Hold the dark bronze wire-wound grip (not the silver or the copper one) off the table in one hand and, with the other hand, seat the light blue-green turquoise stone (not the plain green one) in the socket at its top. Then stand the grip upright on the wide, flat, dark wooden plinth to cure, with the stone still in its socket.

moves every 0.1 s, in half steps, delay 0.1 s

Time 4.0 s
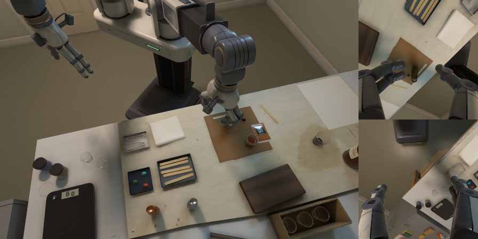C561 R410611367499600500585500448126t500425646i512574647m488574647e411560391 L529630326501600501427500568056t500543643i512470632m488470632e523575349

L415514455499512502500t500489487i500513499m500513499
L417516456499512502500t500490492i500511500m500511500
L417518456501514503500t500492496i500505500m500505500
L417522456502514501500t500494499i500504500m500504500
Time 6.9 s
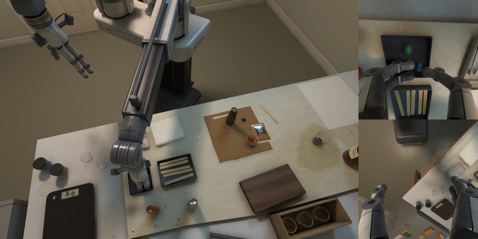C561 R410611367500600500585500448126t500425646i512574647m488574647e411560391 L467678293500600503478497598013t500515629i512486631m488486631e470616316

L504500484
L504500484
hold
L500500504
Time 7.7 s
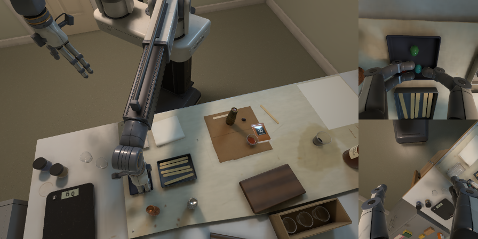C561 R410611367500600500585500448126t500425646i512574647m488574647e411560391 L468680290500600502478498598013t500515629i512486630m488486630e470617313

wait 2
Lt500495500i500504500m500504500
hold
Li500504500m500504500
Lt500501500i500499500m500504500
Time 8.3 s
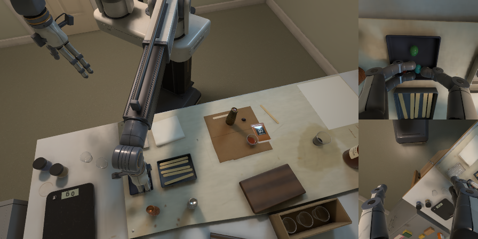C561 R410611367500600500585500448126t500425646i512574647m488574647e411560391 L468680290500600502478498598007t500512629i512488630m488488630e470617313

L499502502t500500499i500501500m500501500
Lt500497498i500502499m500502499
Lt500495497i500503498m500502498
hold
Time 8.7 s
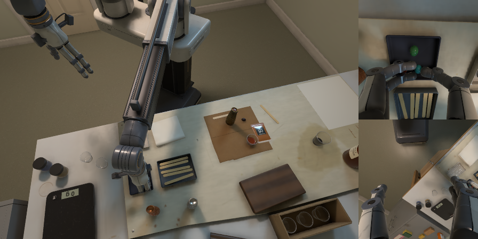C561 R410611367500600500585500448126t500425646i512574647m488574647e411560391 L468680290500600502478498598007t500513629i512488630m488490630e470617313

L499496502t500495497i500504499m500503499
L499486502
L501482503
hold
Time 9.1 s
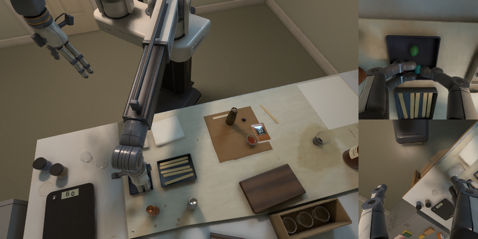C561 R410611367500600500585500448126t500425646i512574647m488574647e411560391 L468679290500600503478498598006t500512629i512488631m488489630e470616313

L501494503
L499496502
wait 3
L500494504
hold
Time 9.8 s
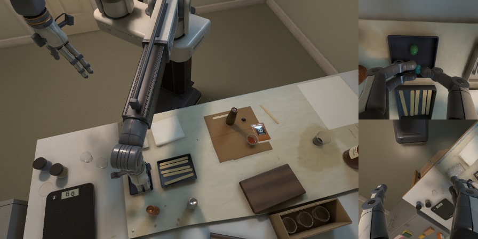C561 R410611367500600500585500448126t500425646i512574647m488574647e411560391 L468678290500600503478497598006t500512629i512488631m488490631e470615313

hold
hold
R503516504504508497500t500504500i500496500m500496500 L501480503499502502500
R508534502506518497500t500512500i500488500m500488500 L503462504499506502500
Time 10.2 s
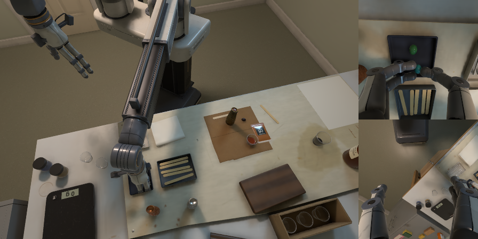C561 R410611367500600500585500448126t500425646i512574647m488574647e411560391 L468678290500600503478497598006t500512629i512488631m488490631e470615313

R521550500509524491500 L508440507500508500500
R535556499513528489500t500510499i500490499m500490499 L514426512500510500500
R551556499515532485500t500507500i500489500m500489500 L524418518498512499500
R568554497515534485500t500506500i500489500m500489500 L533418523500514500500
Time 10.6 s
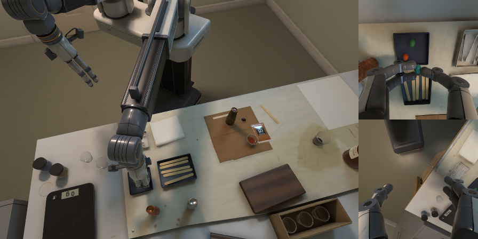C561 R416623367507599508574500432103t500439646i512559647m488559647e412569387 L470665292499600502485498599006t500512629i512488631m488490631e472606315

R582550497514532483500t500506500i500488500m500488500 L541420529500514500500t500495498i500505497m500504498
R590546495512532482500t500506500i500489500m500489500 L550426534500514500500
R597542494512530479500t500507500i500489500m500489500 L554432539500512500500
R601540494512530479500t500508500i500495500m500495500 L560438540500512500500
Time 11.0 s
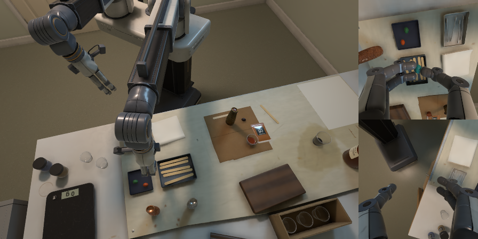C561 R431632366519597514558500418084t500445646i512547647m488547647e419579382 L477651297500600502494498600006t500512630i512488631m488490630e479592321

R603536495510528478500t500509500i500495500m500495500 L564446542501512498500
R605530496509528480500t500509500 L567452544501512498500
R606528495507526479500t500500499i500497500m500497500 L568456547500512500500
R607528493505526478500t500509499i500490499m500490499 L571460549500514500500
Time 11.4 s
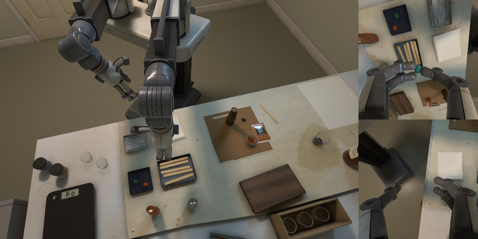C561 R457641364538591516537501407066t500457646i512540647m488540647e429589380 L493638306500600502504498600006t500512630i512489631m488490630e490583329

R606526495505526478500t500502500i500499500m500499500 L571464549500512500500
R606524495504526477500t500511499i500494499m500494499 L573470550501512498500
R609522494502526476500t500500501i500505500m500505500 L575474551501512498500
R609522494502528476500t500499500i500504500m500504500 L575478551500512500500
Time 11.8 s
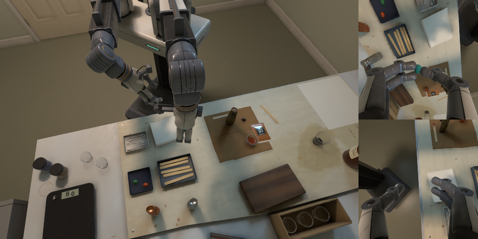C561 R480648363555583511519501402054t500463645i512534646m488534646e440598380 L508632317500600502513498599006t500512630i512489630m488490630e503577338

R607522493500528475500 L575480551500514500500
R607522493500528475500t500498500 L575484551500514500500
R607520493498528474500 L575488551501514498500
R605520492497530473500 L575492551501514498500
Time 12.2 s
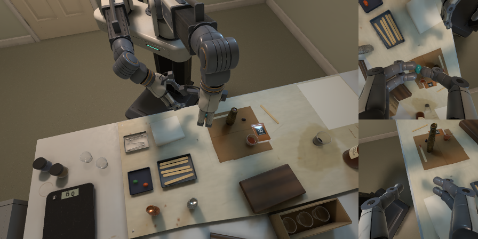C561 R504653361569572500499501400061t500460645i512539646m488539646e451608384 L524629327500600501523499597006t500512630i512489630m488490630e516575348

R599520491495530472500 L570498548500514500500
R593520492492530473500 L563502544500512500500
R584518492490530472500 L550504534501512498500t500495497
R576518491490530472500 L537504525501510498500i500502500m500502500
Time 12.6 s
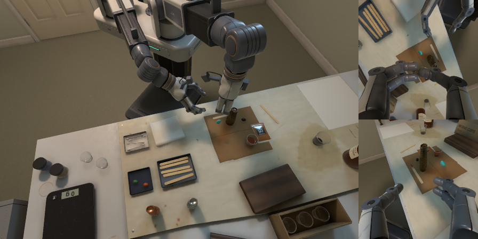C561 R525657358580557483478501402062t500460646i512539646m488539646e464619391 L539629337500600501532499595000t500508628i512492628m488493629e528575357

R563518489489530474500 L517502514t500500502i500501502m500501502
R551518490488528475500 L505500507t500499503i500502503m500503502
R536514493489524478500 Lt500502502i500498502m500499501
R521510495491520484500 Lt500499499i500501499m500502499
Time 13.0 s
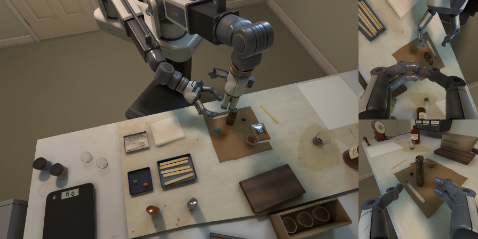C561 R537661356584542465461501408062t500460646i512539646m488539646e473630399 L542630339500600502535498594000t500507629i512494630m488494630e532576360

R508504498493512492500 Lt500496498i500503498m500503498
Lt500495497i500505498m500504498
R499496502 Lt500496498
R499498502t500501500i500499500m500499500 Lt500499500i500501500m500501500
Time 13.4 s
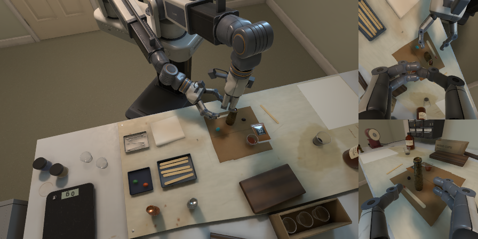C561 R540663355583535456453500412062t500460646i512539646m488539646e476636403 L542630339501600502535498594000t500505628i512496629m488496630e532576360

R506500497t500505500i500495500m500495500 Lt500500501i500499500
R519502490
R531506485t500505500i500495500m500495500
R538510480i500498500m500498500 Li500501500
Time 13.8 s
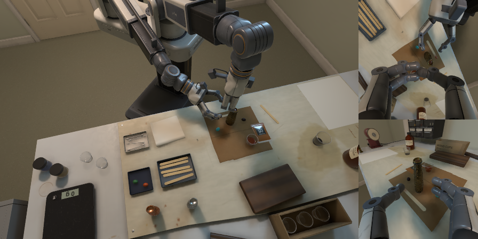C561 R542663354583534456453500412055t500463646i512535646m488535646e478636402 L542630339501600502535498594000t500505629i512495630m488496630e532576360

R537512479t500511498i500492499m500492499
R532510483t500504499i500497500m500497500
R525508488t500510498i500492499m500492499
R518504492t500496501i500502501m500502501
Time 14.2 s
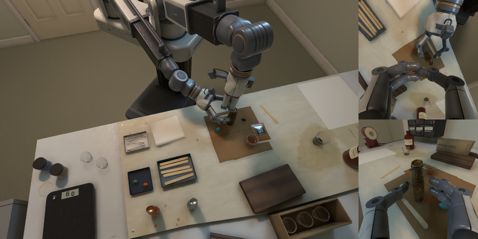C561 R550666350583534456453500412041t500471645i512530646m488530646e485639397 L542630339501600502535498594000t500505629i512495630m488496630e532576360

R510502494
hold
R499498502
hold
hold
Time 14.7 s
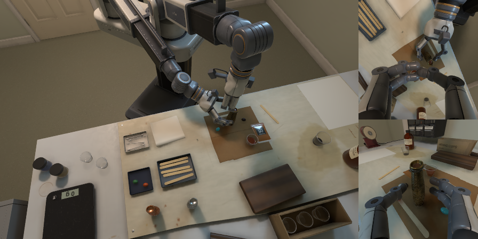C561 R553667348583534456453500412046t500468645i512531647m488531647e488640396 L542630339501600502535498594000t500505629i512495630m488496630e532576360

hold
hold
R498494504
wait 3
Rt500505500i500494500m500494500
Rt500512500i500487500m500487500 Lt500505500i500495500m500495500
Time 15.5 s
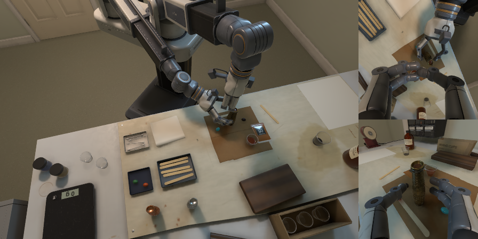C561 R553667349583534456453500412047t500468645i512531647m488531647e488640396 L542630339501600502535498594000t500505629i512495630m488496630e532576360

Rt500512500i500487500m500487500 Lt500513502i500488501m500489501
Rt500511500i500492500m500492500 Lt500516502i500484501m500484501
Rt500506498i500495498m500495498 Lt500514501i500486500m500485500
Rt500513494i500490495m500488495
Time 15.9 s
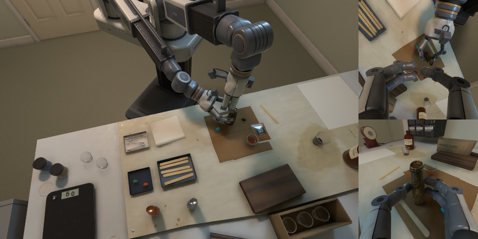C561 R553667348583534456453500412025t500479646i512520647m488521647e487640396 L542630339501600502535498594008t500514630i512488631m488489631e532576360

Rt500521490i500483493m500482492 Li500496500
Rt500521490m500482493
Ri500484494m500482493 Lt500500499
Rt500522490i500482494m500480493
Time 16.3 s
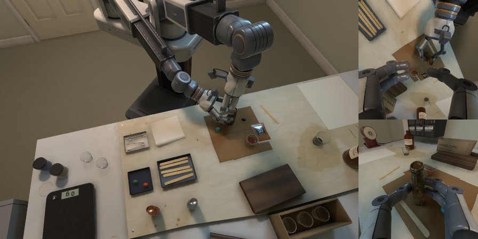C561 R553667348583534456453500412020t500481644i512518646m488519646e488640396 L542630339501600502535498594030t500524630i512477631m488477630e532576360

hold
hold
hold
hold
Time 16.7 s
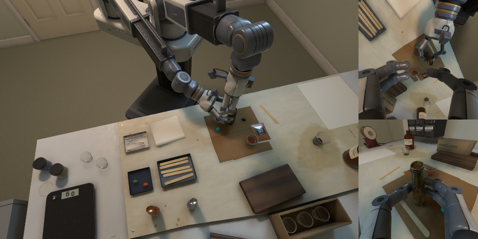C561 R553667348583534456453500412020t500481644i512517646m488519646e488640396 L542630339501600502535498594030t500524629i512477631m488477630e532576360

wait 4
R497496501
R493488505
R484478507500496500500
R472466510501494498500
R458458509501494498500 L499498502500498500500
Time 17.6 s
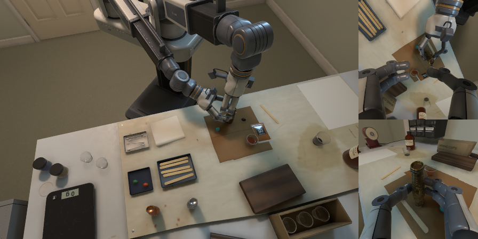C561 R551664349583535457454500411020t500481644i512517646m488519646e486638396 L542630339501600502535498594030t500524629i512477631m488477630e532576360

R441456508498492499500 L499500502500490500500
R429460504498490499500 L499506502500480500500
R421468498500490500500 L499514502500470500500
R417474493500492500500 L499520502498462499500
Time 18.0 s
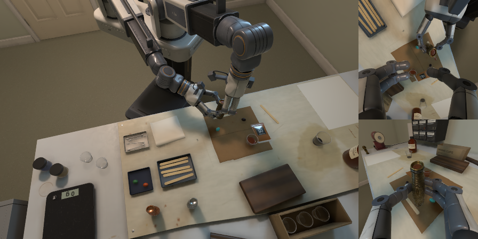C561 R538656350586534462460500409020t500481644i512517646m488519647e475632396 L542631339500600502526498597030t500524629i512477631m488477630e532577360

R416480486500492500500 L497528501498460499500
R418484480500490500500 L496534503500460500500
R420490472500490500500 L497540501500460500500
R424492467500492500500 L499546502498460499500
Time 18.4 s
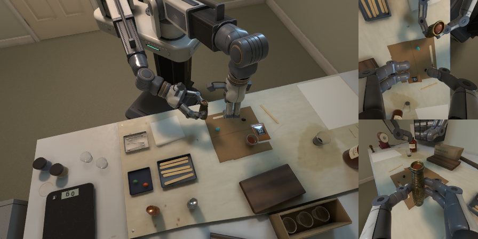C561 R521653347588534468466500406020t500481644i512517646m488519647e459628391 L542638339500600502497498600030t500524629i512477631m488477630e532582360

R435494464500492500500 L497550501498460499500
R448496462498492499500 L497556501500460500500
R462498465498494499500 L497564501500460500500
R475498475500496500500 L497570501498462499500
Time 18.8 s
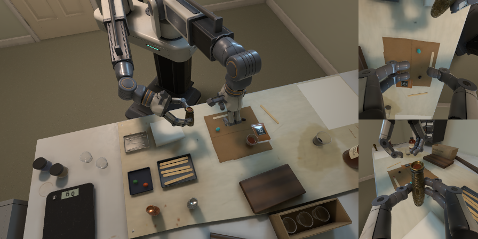C561 R508653338590534473471500404020t500481644i512517646m488519647e447628381 L542650338500600501468499595030t500524629i512477631m488477630e532591360

R488498489 L497576501498462499500
R495496497 L498578499498462499500
R499496502 L498570499498468499500
L497552501498476499500
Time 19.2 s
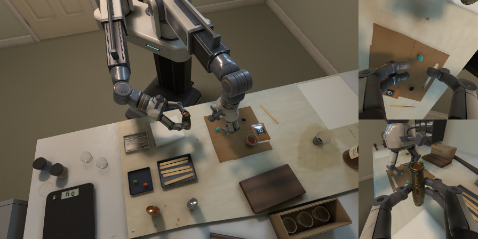C561 R506653336590534474472500404020t500481644i512517646m488519647e444628376 L542665338500600501445499584030t500524629i512477631m488477630e531605361

L499526502498486499500
hold
hold
L498498504
L495508504500496500500
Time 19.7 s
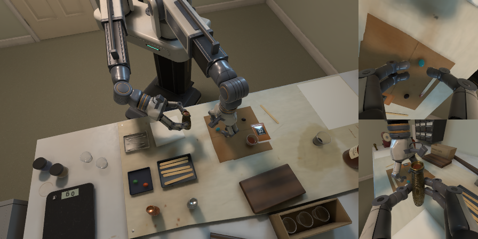C561 R506653336590534474472500404020t500481644i512517646m488519647e445628376 L542672338500600500436500577030t500524629i512477631m488477630e531611361

L495518504499492502500
L495526504499488502500
L498528504500488500500
L498522504500492500500
